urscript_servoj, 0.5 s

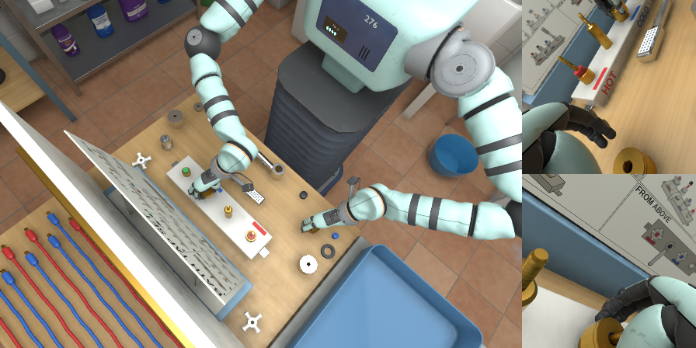R joints 63 19 -74 78 57 -103 133, 520 -21 57, 0 1 -100, 91 -42 0, 29, tips 11 18 104, 21 57 105, 6 62 105. L joints 44 78 -85 125 22 -42 82, 354 258 43, 0 0 -100, -89 45 0, 57, tips 12 -5 104, 20 -74 106, 6 -74 105. Torso joints 299. Base. Camera 653 234 881, -32 -21 -92, -71 70 9
servoj([1.0956, 0.3271, -1.2901, 1.3685, 0.9985, -1.7978, 2.3254]) # right
rq_move(164) # right
set_thumb([0.011, 0.018, 0.104]) # right
set_index([0.021, 0.057, 0.105]) # right
set_middle([0.006, 0.062, 0.105]) # right
servoj([0.7676, 1.3613, -1.4793, 2.1868, 0.3893, -0.7380, 1.4352]) # left
rq_move(76) # left
set_thumb([0.012, -0.005, 0.104]) # left
set_index([0.020, -0.074, 0.106]) # left
set_middle([0.006, -0.074, 0.105]) # left
set_torso([0.299])
set_base([0.000, 0.000, 0.0000])

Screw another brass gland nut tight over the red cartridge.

servoj([1.0775, 0.2209, -1.2038, 1.2380, 1.0946, -2.0408, 2.6035]) # right
rq_move(212) # right
set_thumb([0.018, 0.052, 0.090]) # right
set_index([0.018, 0.040, 0.099]) # right
set_middle([0.005, 0.042, 0.098]) # right
servoj([0.7661, 1.3609, -1.4779, 2.1935, 0.3886, -0.7472, 1.4393]) # left
set_base([0.000, 0.000, -0.0003])
